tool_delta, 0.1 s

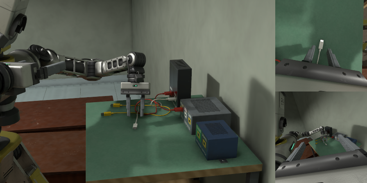R -241 231 813, 42 7 90, 90 -8 -42, 110. L -21 550 1230, -4 93 -37, -99 0 10, 40. Base. Camera 1462, -1 35 94, 100 2 0

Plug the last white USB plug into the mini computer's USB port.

L499500516500500499500 B500500500
